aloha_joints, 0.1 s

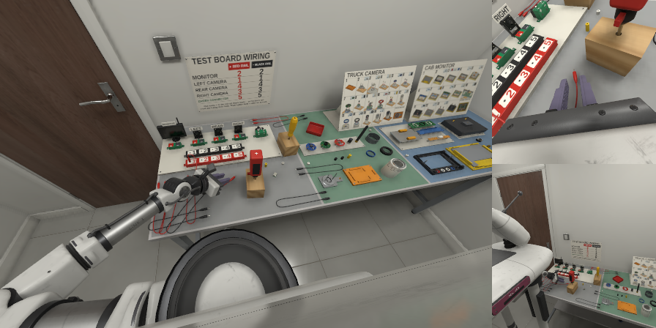R joints -90 87 116 131 -89 -22 -156, 639 -2 60, 46 -64 -61, -81 -58 -1, 22. Torso joints 669. Base. Head -11 52. Camera 243 -15 653, 60 -12 -79, -20 -98 0
[-1.573, 1.513, 2.026, 2.292, -1.555, -0.387, -2.720, 0.20, 0.669, 0.000, 0.000, 0.000, -0.199, 0.912]

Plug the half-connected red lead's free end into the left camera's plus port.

[-1.548, 1.504, 2.035, 2.282, -1.492, -0.376, -2.786, 0.20, 0.669, 0.000, 0.000, 0.000, -0.198, 0.911]
